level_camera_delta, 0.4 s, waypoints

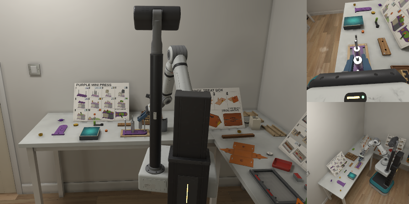R -87 605 1538, -76 64 -5, -8 -1 100, 23. Base. Camera 711, 0 30 95, 100 -1 0

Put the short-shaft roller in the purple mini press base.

R498500498500500500477 B500500500
